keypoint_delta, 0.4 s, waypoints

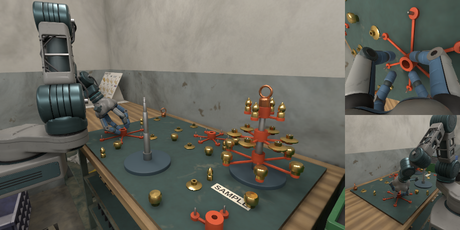R -241 283 837, 57 82 8, -67 41 62, 48, tips 0 -34 158, 33 0 158, 0 33 158, -33 0 158. Base. Camera 339, 0 26 96, 100 1 0

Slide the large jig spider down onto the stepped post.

R500521500490507508509495490t500509500i498500500m500494500r509500500 B500500500
